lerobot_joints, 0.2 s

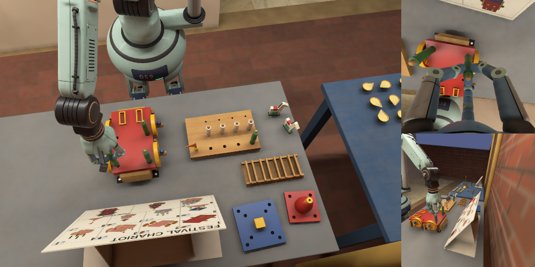R joints 15 23 99 3 49 93, 469 -130 159, 0 0 -100, -34 -94 0, 12, tips 0 -14 145, 12 7 146, -13 7 146. Torso joints 261. Base. Camera 854 90 968, -45 7 -89, 16 99 -1
{"j1.pos": 15.3, "j2.pos": 22.8, "j3.pos": 99.3, "j4.pos": 3.0, "j5.pos": 49.3, "j6.pos": 93.0, "grip.pos": 9, "thumb_x.pos": 0.0, "thumb_y.pos": -13.9, "thumb_z.pos": 145.2, "index_x.pos": 12.3, "index_y.pos": 6.7, "index_z.pos": 145.7, "middle_x.pos": -12.7, "middle_y.pos": 7.1, "middle_z.pos": 145.6, "t1.pos": 260.8, "forward.pos": 0.0, "left.pos": 0.0, "turn_left.pos": 0.0}

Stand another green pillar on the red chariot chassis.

{"j1.pos": 14.9, "j2.pos": 23.8, "j3.pos": 98.4, "j4.pos": 2.1, "j5.pos": 50.2, "j6.pos": 94.0, "grip.pos": 0, "thumb_x.pos": 0.0, "thumb_y.pos": 1.3, "thumb_z.pos": 136.8, "index_x.pos": -9.9, "index_y.pos": -5.8, "index_z.pos": 130.5, "middle_x.pos": 9.5, "middle_y.pos": -5.2, "middle_z.pos": 130.5, "t1.pos": 260.8, "forward.pos": 0.0, "left.pos": 0.0, "turn_left.pos": 0.0}
